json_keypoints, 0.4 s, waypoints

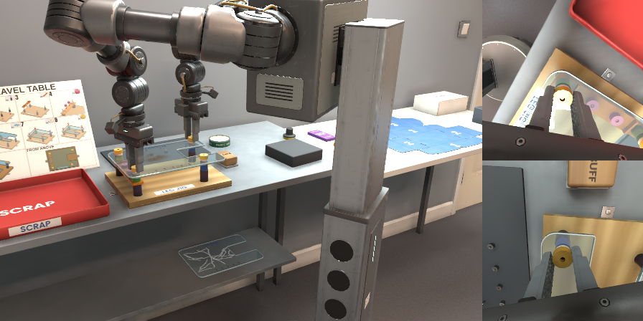R 460 -64 956, 0 0 -100, -98 22 0, 25. L 441 231 957, 0 0 -100, 98 -18 0, 23. Base. Camera -404 1159 1453, 45 -82 -36, -87 -49 2
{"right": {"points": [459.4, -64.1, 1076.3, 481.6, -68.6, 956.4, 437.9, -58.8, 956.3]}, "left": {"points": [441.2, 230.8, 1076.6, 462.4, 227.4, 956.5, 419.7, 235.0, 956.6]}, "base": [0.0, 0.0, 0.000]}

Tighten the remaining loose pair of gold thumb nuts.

{"right": {"points": [460.2, -64.3, 1074.1, 468.0, -80.8, 954.1, 451.6, -47.7, 954.2]}, "left": {"points": [441.9, 230.8, 1073.4, 450.5, 214.9, 953.3, 432.1, 247.7, 953.5]}, "base": [0.1, 0.0, 0.000]}
